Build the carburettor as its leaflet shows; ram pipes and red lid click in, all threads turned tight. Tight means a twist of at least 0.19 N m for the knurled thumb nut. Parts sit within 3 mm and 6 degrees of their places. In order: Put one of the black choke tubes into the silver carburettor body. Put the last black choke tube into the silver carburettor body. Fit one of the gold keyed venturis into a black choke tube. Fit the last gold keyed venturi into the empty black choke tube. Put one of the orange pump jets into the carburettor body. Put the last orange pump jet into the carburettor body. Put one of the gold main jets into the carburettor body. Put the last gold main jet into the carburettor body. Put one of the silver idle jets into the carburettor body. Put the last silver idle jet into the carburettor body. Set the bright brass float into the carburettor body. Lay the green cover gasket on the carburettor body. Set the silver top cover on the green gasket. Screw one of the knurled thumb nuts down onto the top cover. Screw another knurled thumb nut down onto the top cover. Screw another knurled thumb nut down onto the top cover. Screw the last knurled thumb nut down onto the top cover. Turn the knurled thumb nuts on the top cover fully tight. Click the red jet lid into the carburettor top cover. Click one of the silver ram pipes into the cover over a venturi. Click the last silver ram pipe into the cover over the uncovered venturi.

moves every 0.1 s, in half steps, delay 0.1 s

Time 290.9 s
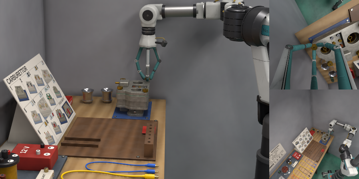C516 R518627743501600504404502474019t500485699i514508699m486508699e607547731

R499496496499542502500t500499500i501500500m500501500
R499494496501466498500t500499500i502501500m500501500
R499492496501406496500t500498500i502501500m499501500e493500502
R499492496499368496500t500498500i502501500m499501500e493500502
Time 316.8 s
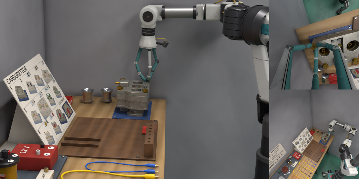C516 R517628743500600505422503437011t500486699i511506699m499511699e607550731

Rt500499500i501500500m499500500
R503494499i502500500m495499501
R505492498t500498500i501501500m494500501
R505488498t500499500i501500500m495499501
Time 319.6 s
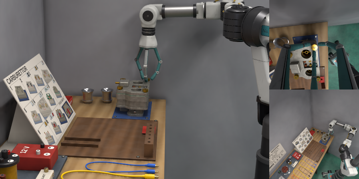C516 R518628743501600505583502444033t500477699i520511699m480512699e607547731

R499500496501468498500t500504500i497498500m504498500
Rm504498500
R501498498500496500500t500504500i497498500m504498500
Rt500504500i497498500m504498500
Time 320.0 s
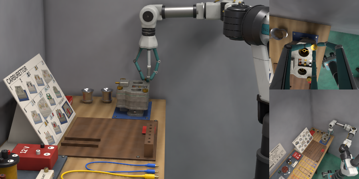C516 R518628743501600505590502456025t500482699i517509699m483510699e607548731

Rt500504500i497498500m504498500
Rt500504500i496498500m504498500
Rt500505500m504497500
Rt500505500i496498500m504497500
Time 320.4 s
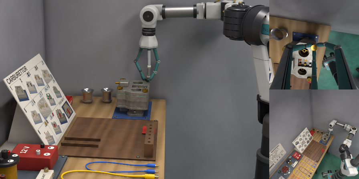C516 R518628743500600505590502455019t500485700i514507699m485509700e607548731

Rt500506500i496498500m505497500
Rt500506500i495498500m505497500
Rt500507499i495498499m506496499
Rt500508499i494497500m507496499
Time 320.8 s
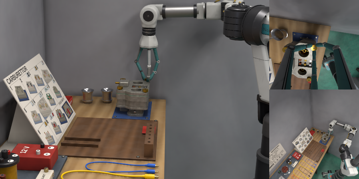C516 R518628743500600505589502455015t500488701i512506700m486508701e607548731

Rt500509499
Ri493498499
Rt500509498i491497499m507495499
hold
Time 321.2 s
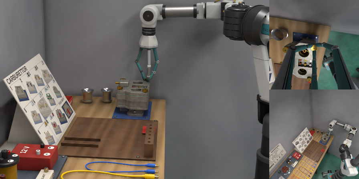C516 R518628744500600505589502455012t500489702i511504701m486509701e607548731

Rm508494498
hold
hold
hold
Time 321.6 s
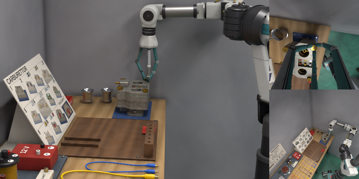C516 R518628744500600505589502455012t500490702i510504702m486509701e607548731

hold
hold
hold
Rt500511496i488495495m509494496
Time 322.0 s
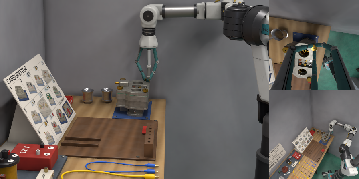C516 R518628744500600505589502455012t500489702i510504702m486509701e607548731

Rt500517493i480491491m517490493
Rt500523490i473487487m524485489
Ri472487487m525484489
Rt500522491
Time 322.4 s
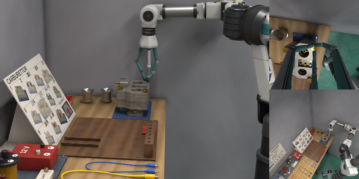C516 R518628744500600505589502455010t500491701i509502701m487509701e607548731

Ri473488488
Rt500522491
R501502492
hold
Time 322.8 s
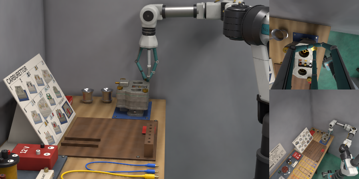C516 R518628744500600505589502455010t500491701i509500701m487509701e607548731

hold
hold
hold
hold
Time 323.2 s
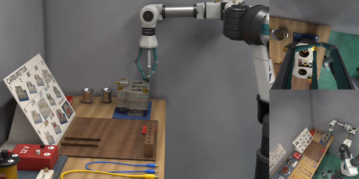C516 R517628744500600505589502455010t500491701i510500701m489510700e607548731

hold
hold
hold
hold
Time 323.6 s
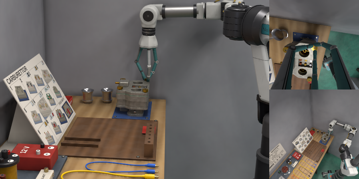C516 R517628743500600505590503455009t500492700i508493699m490511700e607548731

hold
Ri479502492
hold
hold
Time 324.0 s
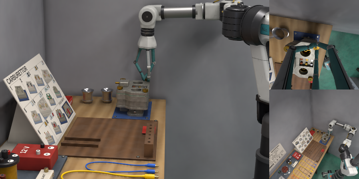C516 R516628742500600504590502456010t500494699i503486696m497514698e607548731

Rm514480492
Rt500514495i485503495m512487494
R513496505t500505498i494501498m504494498
Rt500500499i500501500m500499500
Rt500500499i500502500m499500499
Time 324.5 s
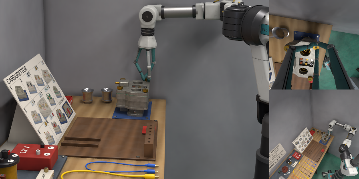C516 R517628742500600504590502456015t500490700i505484696m496515699e607548731

R509496505t500501499i500503500m499500499
R507494505t500501499i500504500m499500499
R508492503t500499499i503508501m496500500
Rt500492499i511517502m488500500
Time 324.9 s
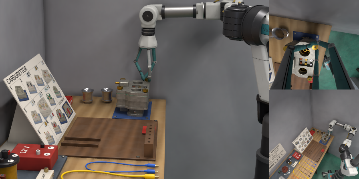C516 R517628743500600505590502456020t500487700i510485696m492517699e607548731

R506494500t500485498i515519502m481503500
Rt500484499i517518503m482500501
Rt500493500i507516501m492499500
Rt500501501i500510501m500497500
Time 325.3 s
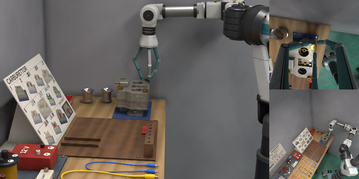C516 R518627743500600505590502455047t500470699i526508699m473517699e607547731

Ri497505500m504497500
Rm504497500
R501496498500498500500t500502500i498499500m501499500
R499498497500486500500t500504500i496498500m504498500
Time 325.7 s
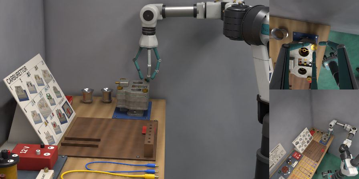C516 R518627743500600505590502456040t500474700i523513699m477514699e607547731

R499498496501468498500t500503499i497498499m503498499
R499500496501442496500t500508497i490495497m511494497e491504501
R499500496499422496500t500501500i500501500m499500500
R499500496499412496500t500505499i494497499m505497499e491506501
